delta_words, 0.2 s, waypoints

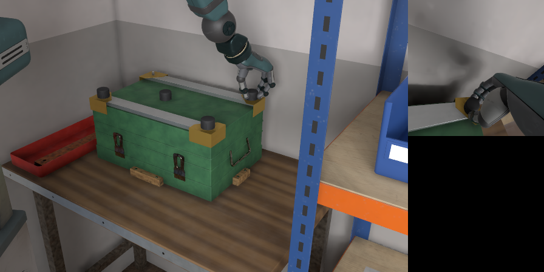R 120 434 1086, -7 97 24, 96 0 29, 20, tips 8 30 123, 21 66 125, 4 64 125. Base. Camera 634, 0 46 89, 100 1 0

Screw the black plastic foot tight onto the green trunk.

R right 1 up 1 near 2 cw 1 close 14t502502500i500499500m500500500 B500500500
